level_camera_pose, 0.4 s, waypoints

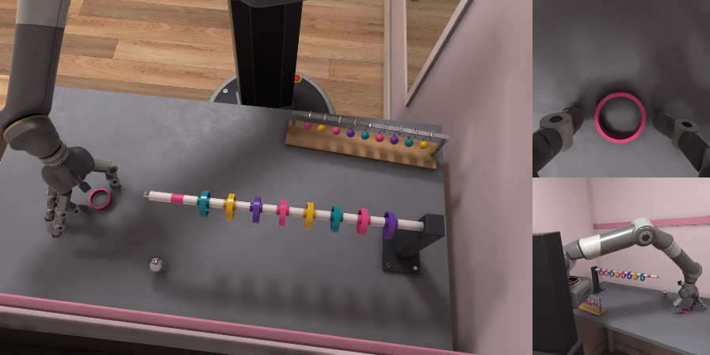R -438 957 343, 15 97 -19, -74 -2 -67, 72, tips 0 -52 176, 30 123 158, 0 43 178, -30 119 162. Base. Camera 1784, 0 92 38, 100 0 0
R391739336515597481426498433072t500500500i500500500m500500500r500500500 B500500500

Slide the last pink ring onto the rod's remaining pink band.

R391738335493600505426498432067t500505500i500502498r500507495
